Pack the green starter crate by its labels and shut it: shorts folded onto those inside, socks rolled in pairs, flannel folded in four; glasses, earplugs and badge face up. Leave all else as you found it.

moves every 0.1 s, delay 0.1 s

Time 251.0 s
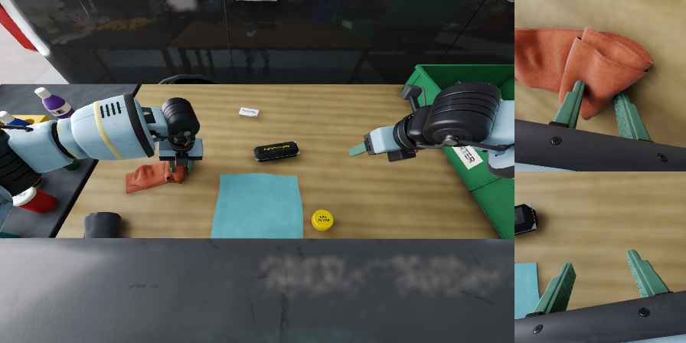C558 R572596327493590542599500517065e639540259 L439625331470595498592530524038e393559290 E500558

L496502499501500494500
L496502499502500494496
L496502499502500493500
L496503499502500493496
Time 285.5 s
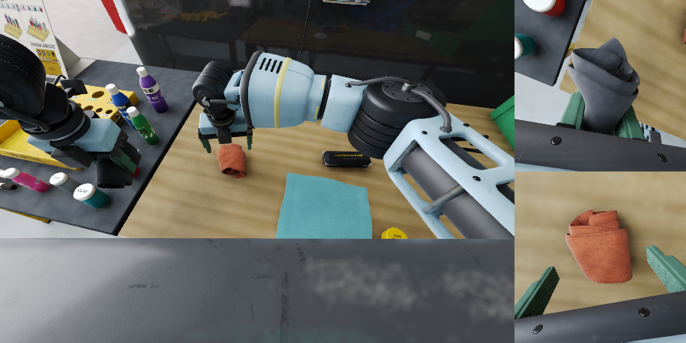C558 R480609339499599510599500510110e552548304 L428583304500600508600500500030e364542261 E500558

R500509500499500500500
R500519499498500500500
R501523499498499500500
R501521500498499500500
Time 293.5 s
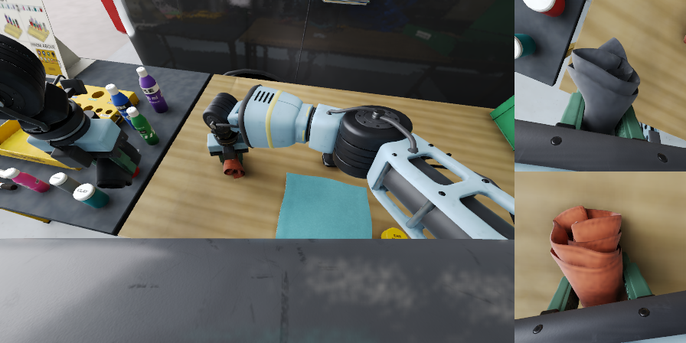C558 R480627339500600504599500512044e548558302 L428583304500600508600500500030e364542261 E500558

R500500500500500500490
R500500500500500500496
hold
hold
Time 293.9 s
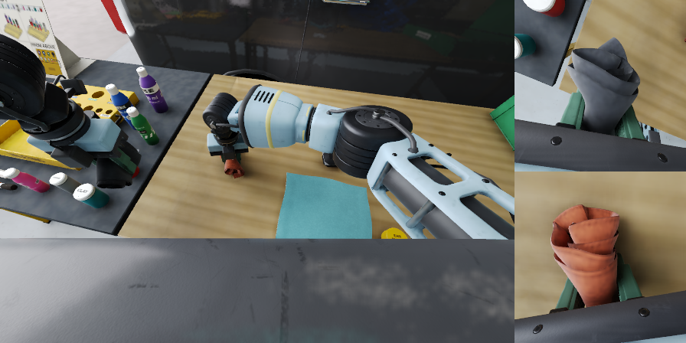C558 R480627339500600504599500512031e548558302 L428583304500600508600500500030e364542261 E500558

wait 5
R501496500
R501491500
R500488500
R500487499
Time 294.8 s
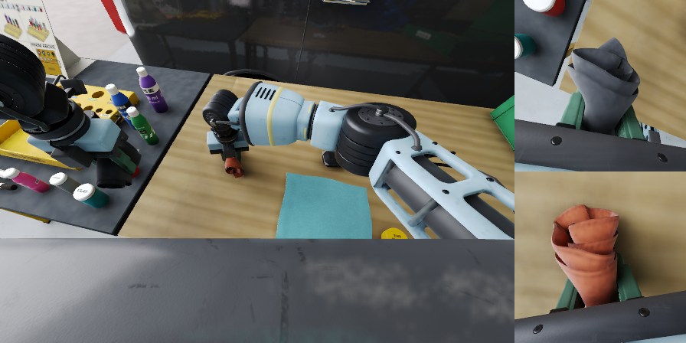C558 R480625339500600504599500512031e548557302 L428583304500600508600500500030e364542261 E500558

R504481498
R508474497
R510472495
R510474495
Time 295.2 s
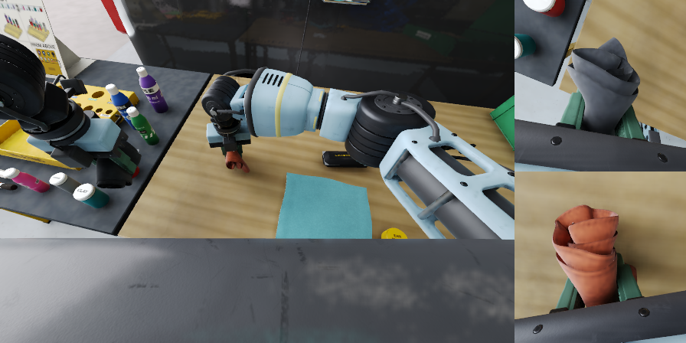C558 R483616337500600504599500512031e552553303 L428583304500600508600500500030e364542261 E500558

R506484497
hold
R500500500
hold
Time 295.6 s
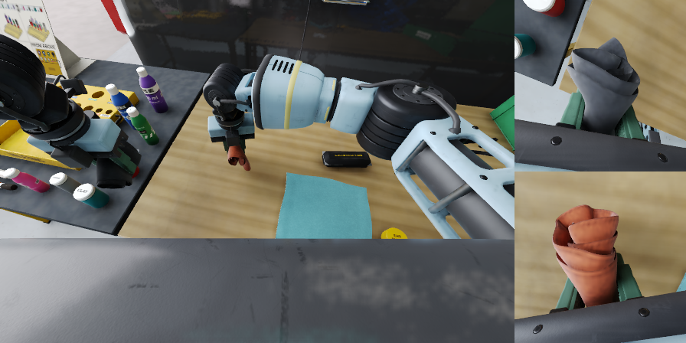C558 R485610336500600504599500512031e556549304 L428583304500600508600500500030e364542261 E500558

hold
hold
hold
hold
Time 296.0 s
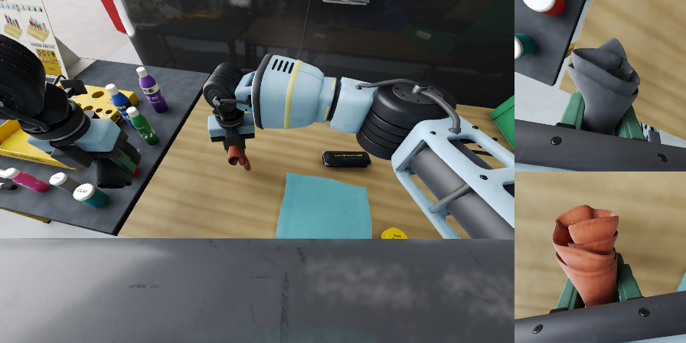C558 R485610336500600504599500512031e556549304 L428583304500600508600500500030e364542261 E500558

hold
hold
hold
R513495510502500500500 L512500510501499500500
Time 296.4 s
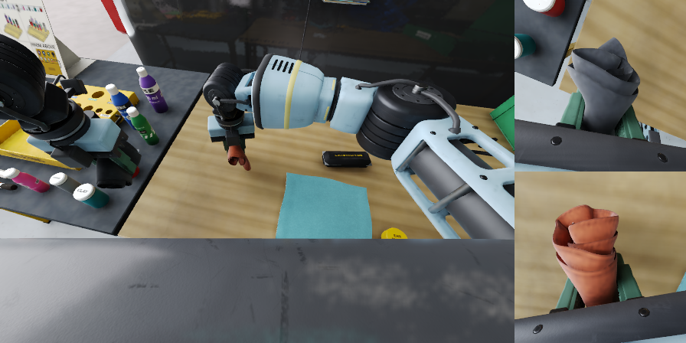C558 R485610336500600504599500512031e556549304 L428583304500600508600500500030e364542261 E500558

R527489521504500501500 L523500521502499500500
R533486526504500501500 L529500526502499500500
R533487525504500501500 L528500525503499500500
R531486524505500500500 L527500524503499500500
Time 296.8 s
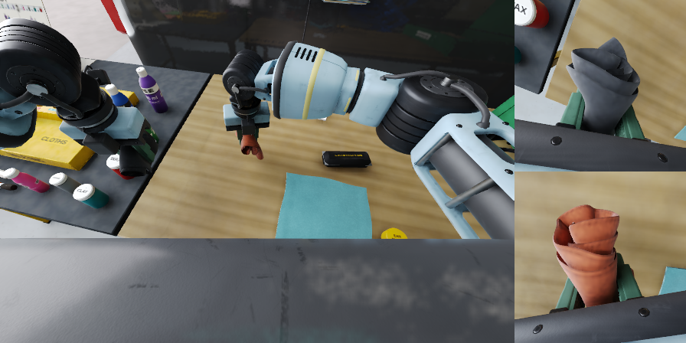C558 R496605345499600509599500512031e564547305 L438583313500599511600500502030e370543271 E500558

R531486524505500500500 L527500524503499500500
R531487524505500501500 L527500524503498500500
R532487525504501501500 L527501525503499500500
R532487525504500500500 L527500525503499500500
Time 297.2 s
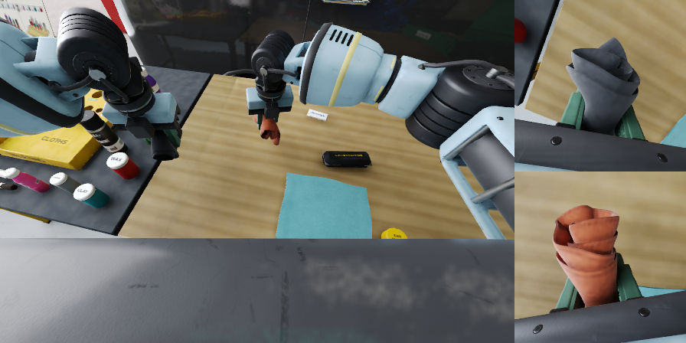C558 R510600355498599516599500512031e575544305 L450583324499599515600500504030e381544283 E500558

R532486524505500500500 L527500525503499500500e527496521
R532486524505500501500 L527500524503499500500
R532487524505500501500 L527500524503498500500
R532488524505500500500 L527500525503498500500
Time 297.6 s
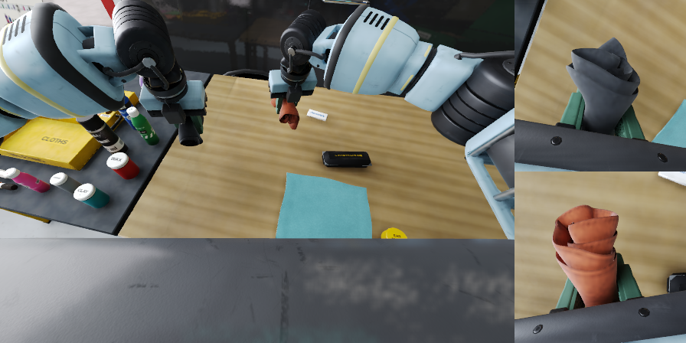C558 R524594366497597523599500512031e583541303 L462584335498598519600501505030e392544292 E500558

R531487524504500500500 L527500525503499500500
R531486525504500501500 L527500524503499500500
R531486525505500501500 L527500524503499500500
R531486524505500500500 L527499524503499500500
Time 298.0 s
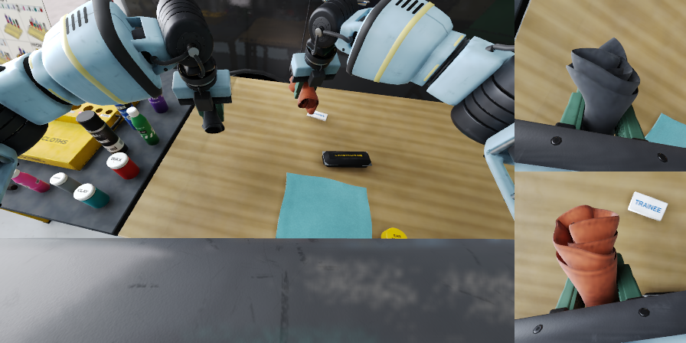C558 R538588377496596529599501512031e588539302 L473584346498597522600501508030e406543299 E500558

R529488522504500500500 L527499525503499500500
R518493513503500500500 L527500525503499500500
R506497504 L527501524503499500500
L527500524503498500500
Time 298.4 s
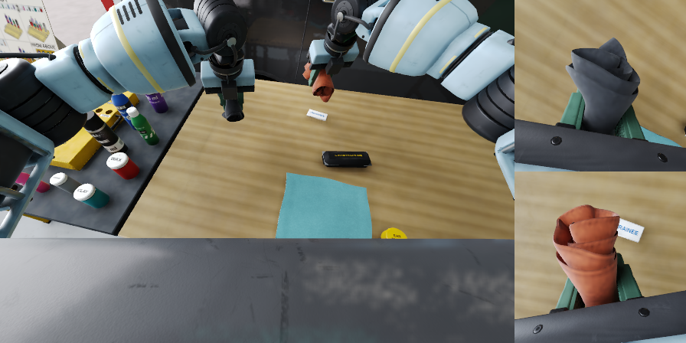C558 R548584385496594534599500513031e591537301 L485584357497597526600501509030e420542304 E500558

L527499524503498500500
L527500524503499500500
L525500523503499500500
L515500514
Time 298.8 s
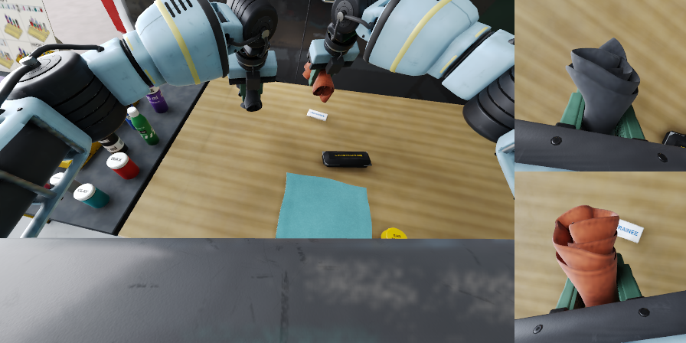C558 R548583385496594534599500512031e591537301 L497584368496596529599501512030e436541306 E500558

L505499505
L499500501501500499500
hold
hold
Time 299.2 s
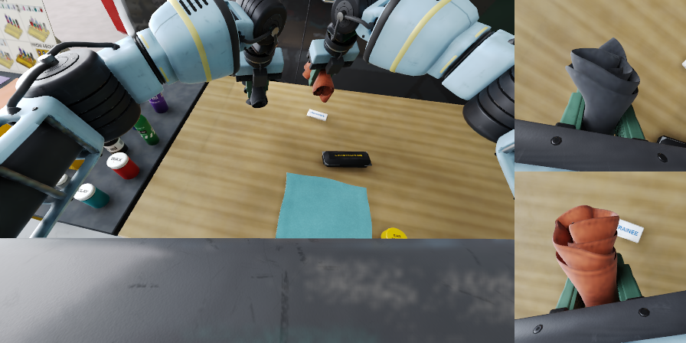C558 R548583385496594534599500513031e591537301 L500584370496595531599500512030e442540306 E500558

hold
hold
B500499499
B500497499
B500495498
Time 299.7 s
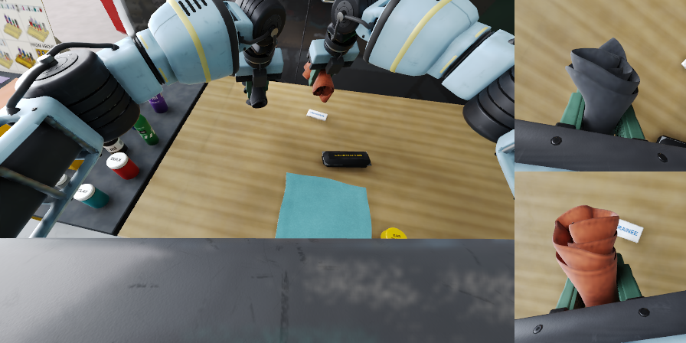C558 R548583385496594534599500512031e591537301 L500584370496595531599500512030e442540306 E500558

B501494498
B501493497
L500500500 B501492497
B500491496
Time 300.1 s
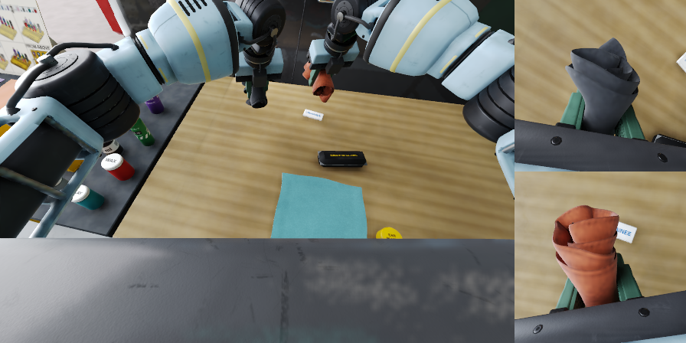C558 R548583385496594534599500512031e591537301 L500584370496595531599500512030e441540306 E500558

B500490496
B501490496
B501490496
B501490496
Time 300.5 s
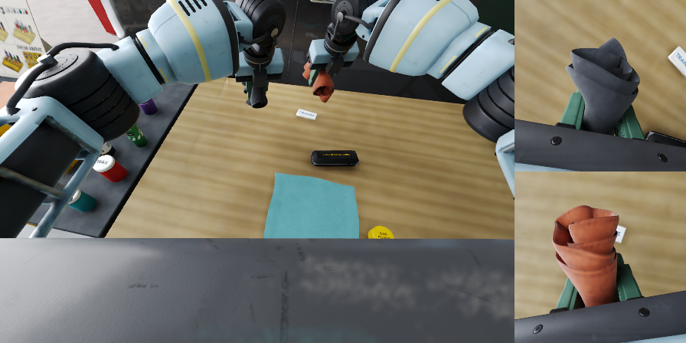C558 R547583385496594534599500512031e590537301 L500584370496595531599500512030e441540306 E500558

B501491496
B501492496
B500492496
B500493497
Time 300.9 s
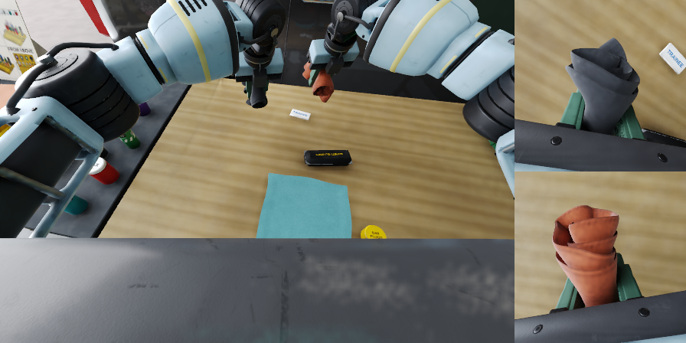C558 R547583385496594534599500513031e590537301 L500584370496595531599500512030e441540306 E500558

B500494498
B501496499
B501497499
hold
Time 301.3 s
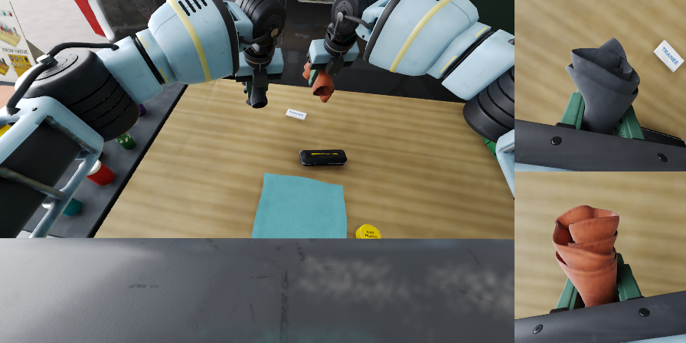C558 R547583385496594534599500513031e591537301 L499584370496595531599500512030e442540306 E500558

hold
B500498499
B500495498
B500493497
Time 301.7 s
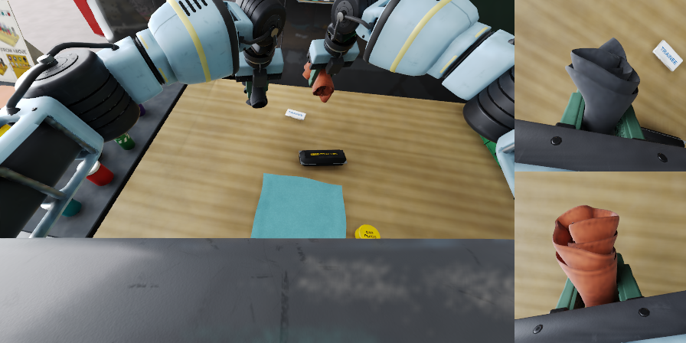C558 R548583385496594534599500512031e591537301 L500584370497595531599500512030e442540306 E500558

B501491496
B501488495
B501486494
B501485494
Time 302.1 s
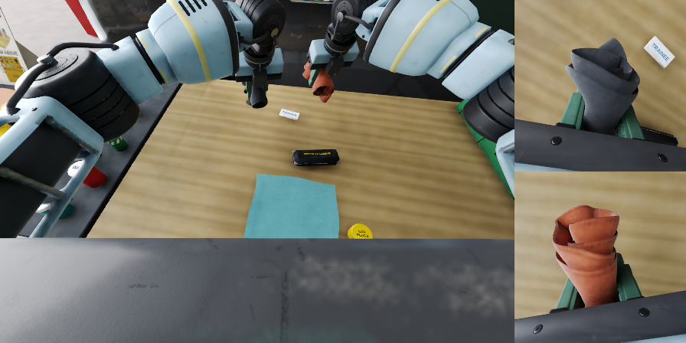C558 R548583385496594534599500512031e590537301 L500584370497595531599500512030e441540306 E500558

B501483493
B501481492
B502479491
B502477491
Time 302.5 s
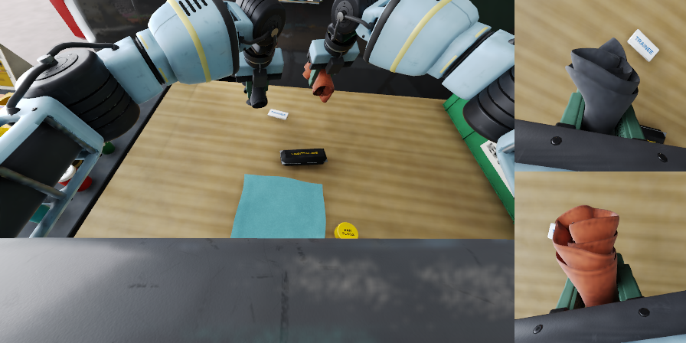C558 R548583385496594534599500512031e590537301 L500584370496595531599500512030e441540306 E500558

B502475490
B501474489
B501473488
B502471488
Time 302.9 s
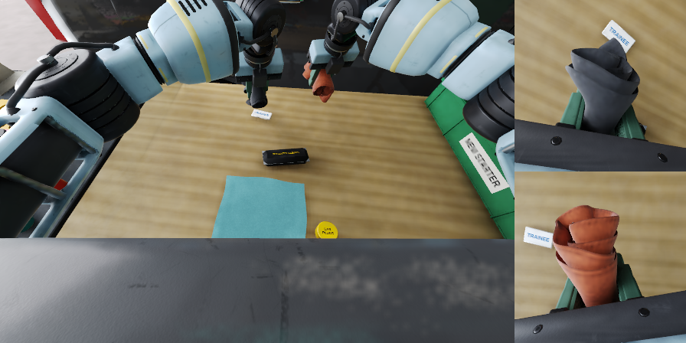C558 R548583385496594534599500512031e589537301 L500584370496595531599500512030e440540306 E500558

B503470487
B502468487
B502467486
B502465486
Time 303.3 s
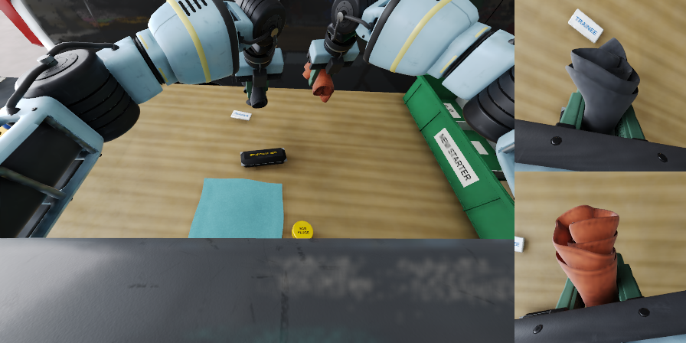C558 R548584385496594534599500513031e589537301 L500584370496595531599500512030e440540305 E500558

B502464485
B502464485
B503463484
B503462484
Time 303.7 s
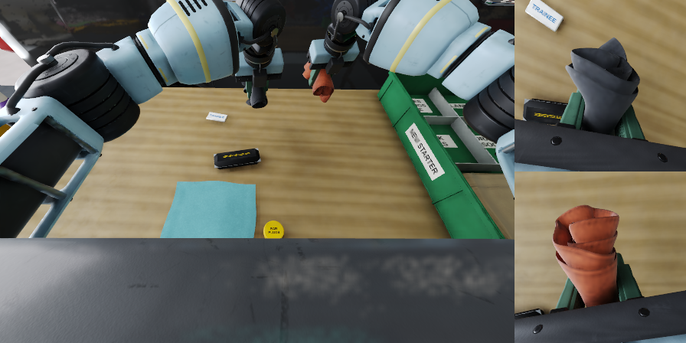C558 R547583385496594534599500513030e588537301 L500584370496595531599500512030e439540305 E500558

B503461484
B502461484
B502461484
B502461483
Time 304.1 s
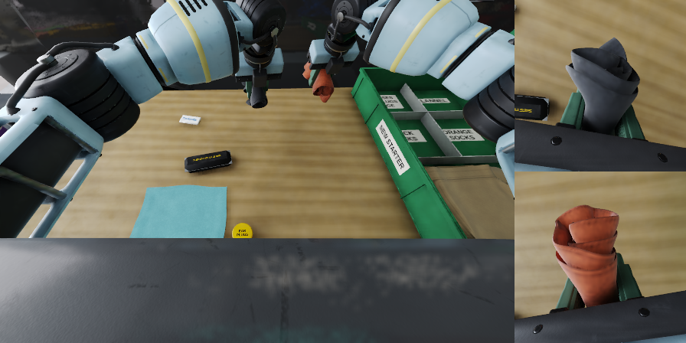C558 R547584385496594534599500513030e588537301 L499584370496595531599500512030e439540305 E500558

B503460483
B503460483
B503459483
B502460483
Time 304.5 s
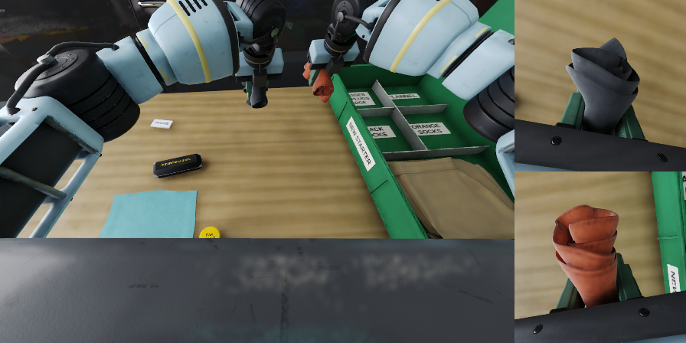C558 R548584385496594534599500513030e588537301 L500584370496595531599500512030e439540305 E500558

B502461484
B503460484
B503460484
B502462484
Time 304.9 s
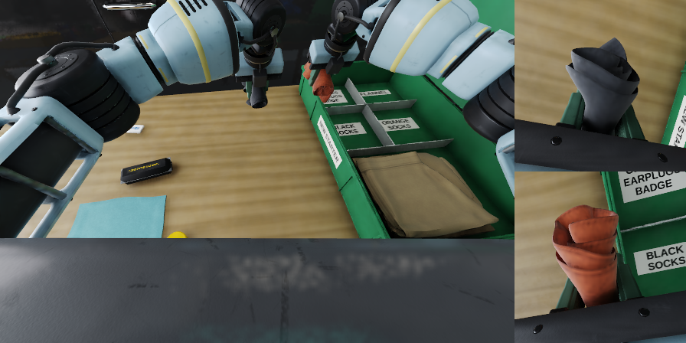C558 R548583385496594534599500513030e589537301 L500584370496595531599500512030e439540306 E500558

B502463484
B502463485
B503464485
B503465485
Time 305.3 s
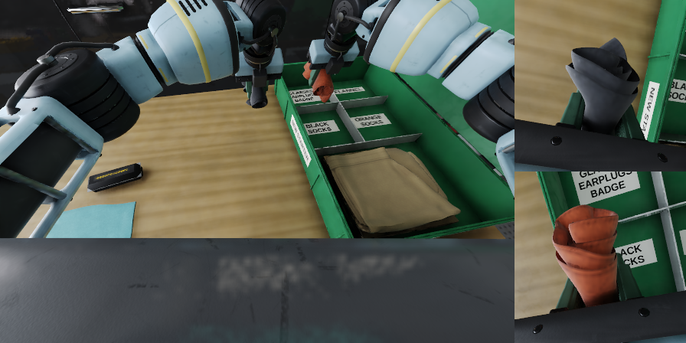C558 R548583385496594534599500513030e589537301 L500584370496595531599500512030e440540306 E500558

B502466486
B502467487
B502469487
B502470487
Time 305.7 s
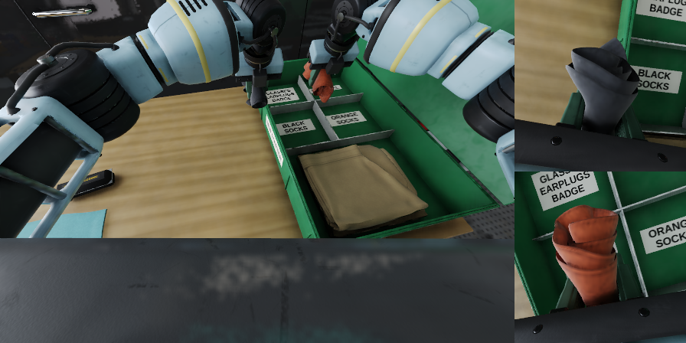C558 R547583385496594534599500513030e589537301 L500584370496595531599500512030e440540306 E500558

B502472488
B502473489
B502474489
R500500500 B501476490
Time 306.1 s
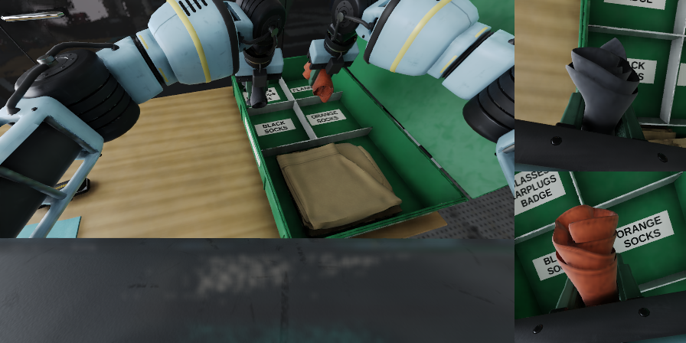C558 R547583385496594534599500513030e589537301 L500584370496595531599500512030e440540306 E500558

B501478491
B502480492
B502482492
B501484493
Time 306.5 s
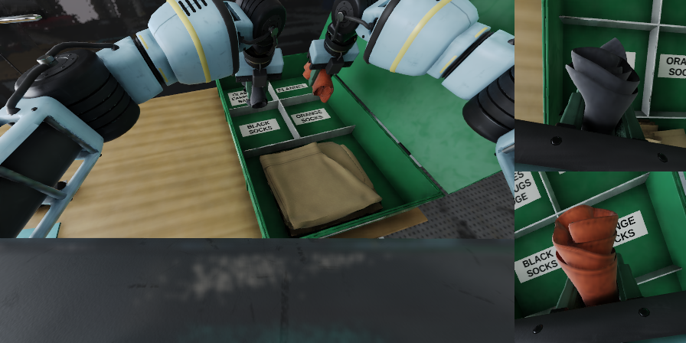C558 R548583385496594534599500513030e590537301 L499584370496595531599500512030e441540306 E500558

B501485494
B501487495
B501490496
B500492496
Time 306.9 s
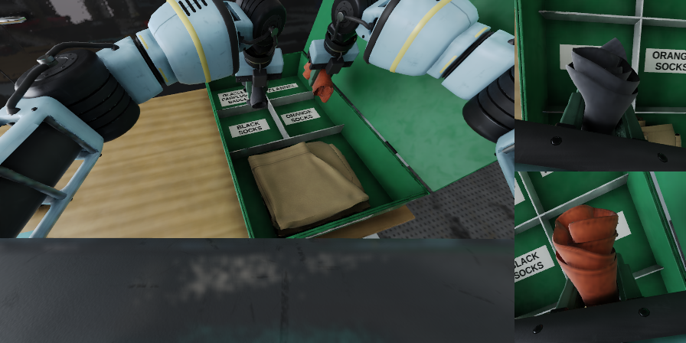C558 R547584385496594534599500513030e590537301 L499584370496595531599500512030e441540306 E500558

B500494497
B500496498
B500498499
hold
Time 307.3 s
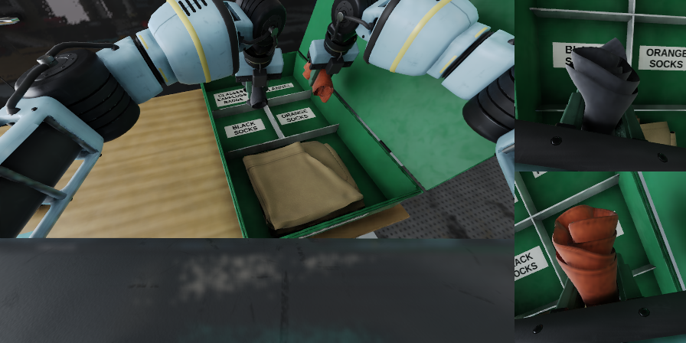C558 R547584385496594534599500513030e591537301 L499584370496595531599500512030e442540306 E500558

hold
hold
hold
hold
hold
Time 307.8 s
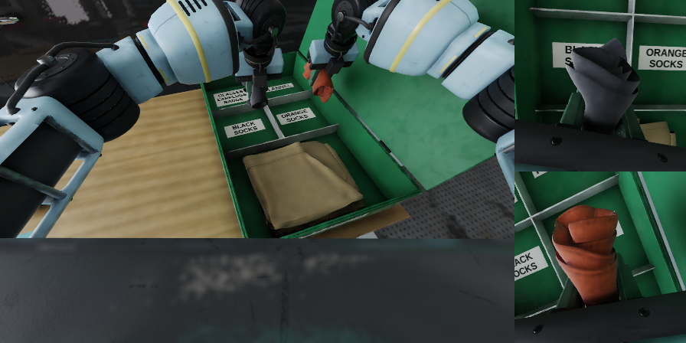C558 R548584385496594534599500513030e591537301 L500584370496595531599500512030e442540306 E500558

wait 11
R493511502500499500500 L495511503499499500500
R487523504499498500500 L490522505498498500500
R483529505499498500500 L487528507498497500500
R484526506499498500500 L487526507498498499500
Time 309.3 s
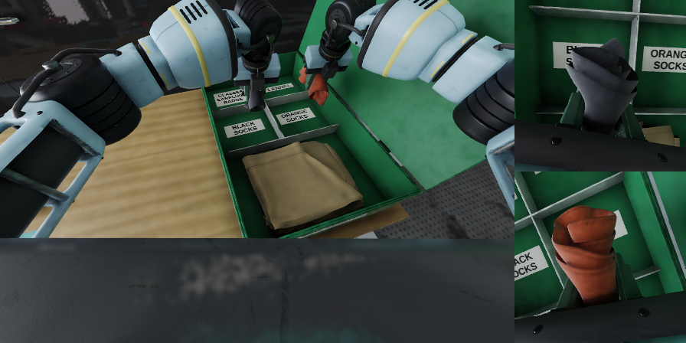C558 R545589386495594533599500514030e588540302 L497589371496596529599500514030e441543306 E500558

R485526505499498500500 L489525506498498499500
R485526504500498500500 L490526506498498500500
R488525503500498500500 L493525505498498500500
R493524502499498500500 L497524503498498500500
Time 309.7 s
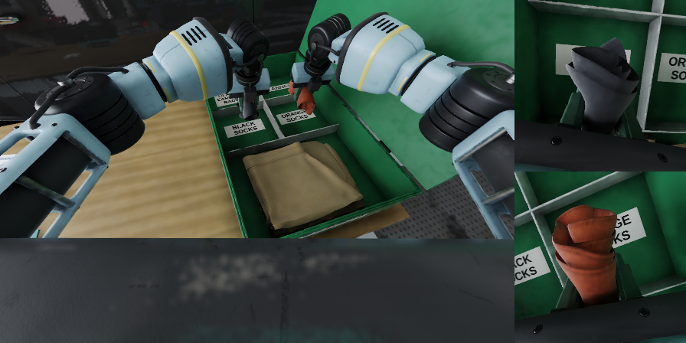C558 R538600388494595532599500517030e580546304 L492600374496596526598500517030e441548306 E500558

R495523501498498499500 L499523502
R494523501 L499523501499499500500
R494523501499499500500 L498522502499498499500
R496523501499499500500 L499523501498498499500
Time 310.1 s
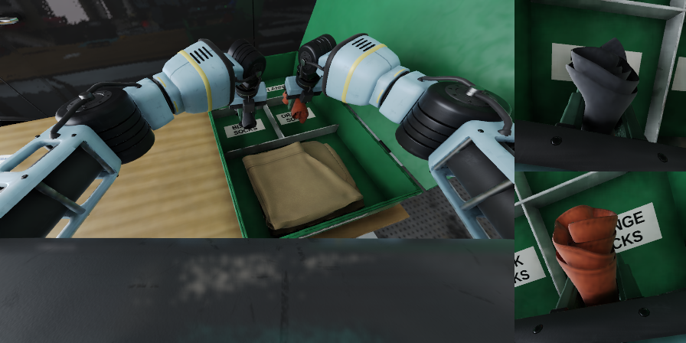C558 R535611389494595530598500520030e574551304 L491611375495597523598500520030e443553305 E500558

R501519502499499500500 L501519501499499500500
R506514504 L502514502
R508513504 L502512502
R508513503 L501512502
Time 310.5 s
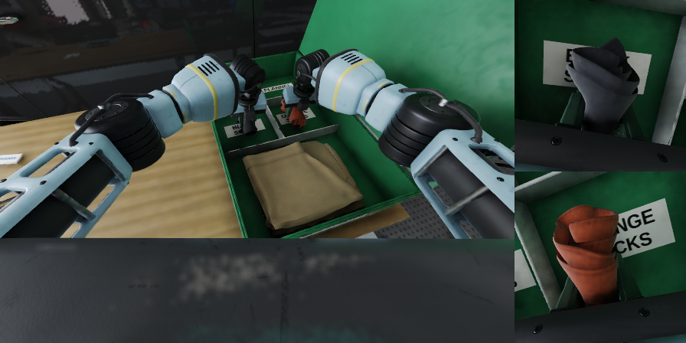C558 R535619390494596528598500521030e568555304 L491619376495597522598500521030e447557304 E500558

R508509503 L501510501
R508506503 L502507500
R509504503 L502505501
R509504502 L502504501
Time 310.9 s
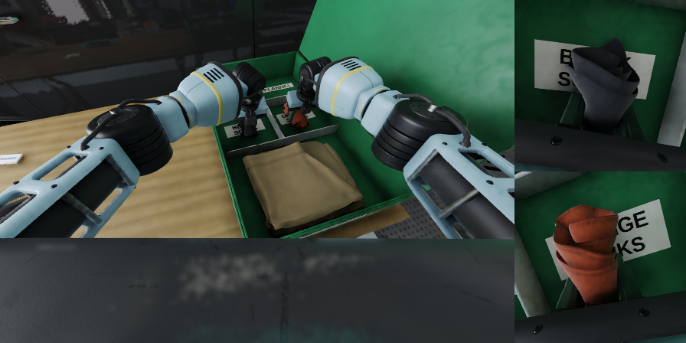C558 R539623391494596528598500521030e567557304 L492623376495597522598500521030e449559303 E500558

R509505503 L502504500
R508505503 L502505500
R505503501
hold
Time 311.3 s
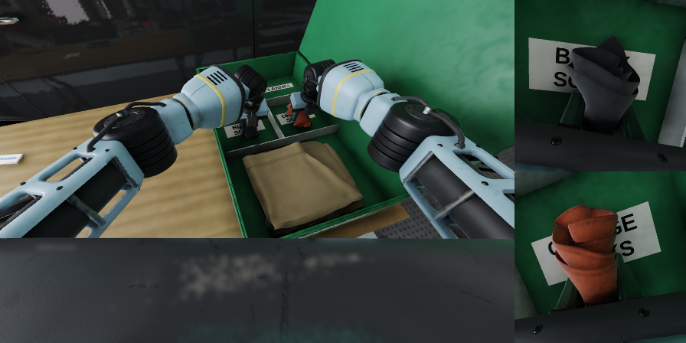C558 R542625392494596529598500521031e565558304 L493625377495597522598500521030e452560303 E500558

hold
hold
R500501500500500500511 L499501501500500500510
R500501500500500500521 L499501501500500500520
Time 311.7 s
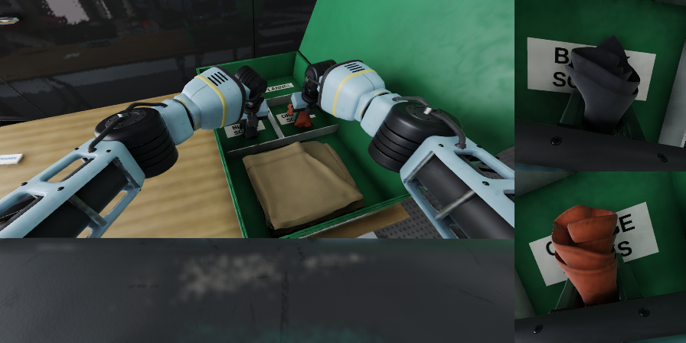C558 R543625392493596529598500521031e566558304 L493625377495597522598500521030e452560303 E500558

L499500500
R500501500500500499510 L499500500500500500512
L499500500
R499500500500500500511 L500500499500500500510
